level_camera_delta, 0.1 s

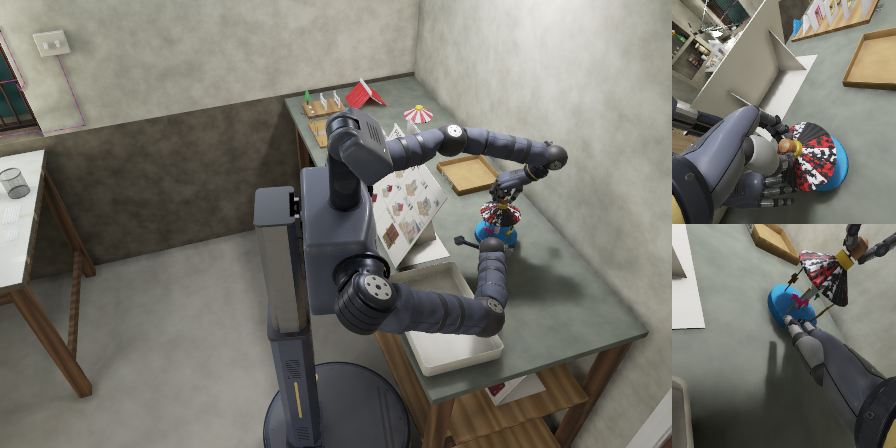R 456 1270 1160, 2 100 4, 49 -5 87, 30, tips 56 104 74, 26 143 97, 5 154 101, -18 145 98, -40 123 85. L 512 1105 1307, -1 100 1, 95 1 -32, 18, tips 14 -30 124, 24 -63 126, 7 -63 125, -10 -43 56, -22 -42 51. Base. Camera 1273, -2 68 74, 100 3 0

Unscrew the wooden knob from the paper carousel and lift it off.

R499508496495501503485t500500500i500500500m500486513r500500500l500499501 L502502501499502500502t500502500i500498500m500498500r500500500l500500500 B500500500
